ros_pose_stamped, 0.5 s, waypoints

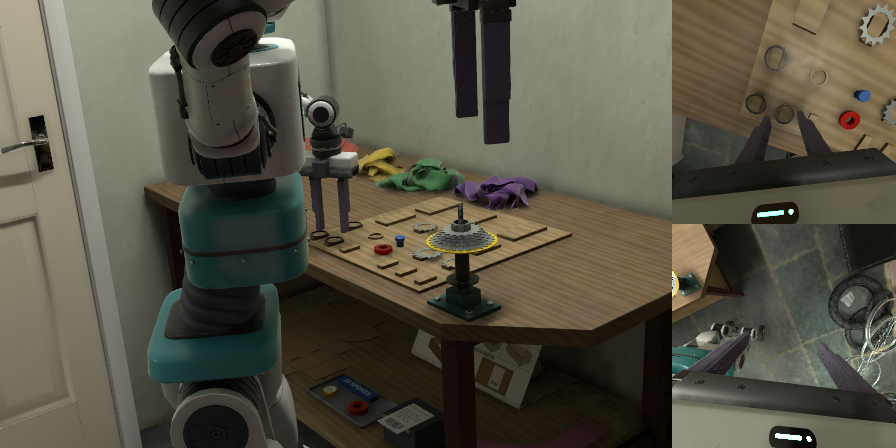R 332 -426 460, 0 0 -100, 0 -100 0, 128. L 195 472 52, -1 0 -100, 88 -48 -1, 49. Base. Camera 135 -1299 650, 4 95 -32, 99 -6 -8
right_pose: {position: {x: 0.3325, y: -0.4255, z: 0.4603}, orientation: {x: 1.000, y: 0.000, z: 0.001, w: 0.001}}
right_gripper: {position: 0.1280}
left_pose: {position: {x: 0.1951, y: 0.4723, z: 0.0523}, orientation: {x: -0.859, y: -0.512, z: 0.002, w: 0.002}}
left_gripper: {position: 0.0489}
base: {forward: 0.0000, left: 0.0000, turn_left: 0.000}

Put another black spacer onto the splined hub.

right_pose: {position: {x: 0.3327, y: -0.4256, z: 0.4604}, orientation: {x: 1.000, y: 0.000, z: 0.000, w: 0.001}}
left_pose: {position: {x: 0.1960, y: 0.4735, z: 0.0275}, orientation: {x: -0.857, y: -0.515, z: -0.002, w: 0.004}}
base: {forward: -0.0005, left: 0.0000, turn_left: 0.000}
